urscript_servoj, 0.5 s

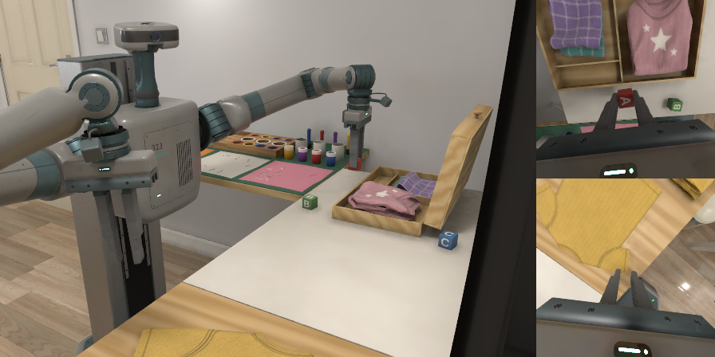R joints 125 76 -93 119 -70 110 -74, 434 -444 182, 8 0 -100, -86 -50 -7, 24. L joints 122 70 -106 114 -74 99 48, 487 424 110, 0 -1 -100, 7 -100 1, 33. Torso joints 466. Base. Camera 980 -897 549, -49 80 -33, 85 52 -1
servoj([2.1874, 1.3295, -1.6190, 2.0686, -1.2181, 1.9126, -1.2989]) # right
rq_move(207) # right
servoj([2.1352, 1.2249, -1.8431, 1.9920, -1.2909, 1.7235, 0.8354]) # left
rq_move(190) # left
set_torso([0.466])
set_base([0.000, 0.000, 0.0000])

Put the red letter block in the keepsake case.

servoj([2.1888, 1.3282, -1.6183, 2.0670, -1.2169, 1.9148, -1.2986]) # right
servoj([2.1277, 1.2881, -1.8792, 1.7220, -1.3879, 1.7680, 0.4588]) # left
rq_move(210) # left
set_torso([0.465])
